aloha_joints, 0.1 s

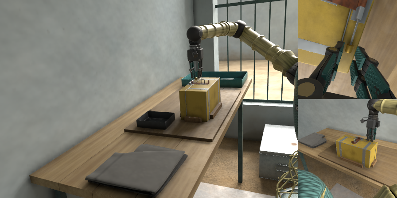R joints 143 54 55 110 -60 -90 -16, 636 -297 204, 0 1 -100, 89 -46 0, 24. Torso joints 413. Base. Camera 885 1210 529, 3 -96 -28, -100 0 -10
[2.498, 0.945, 0.952, 1.928, -1.044, -1.571, -0.275, 0.22, 0.413, 0.000, 0.000, 0.000]

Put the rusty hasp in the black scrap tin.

[2.516, 0.918, 0.975, 1.923, -1.008, -1.588, -0.252, 0.11, 0.412, 0.000, 0.000, 0.000]
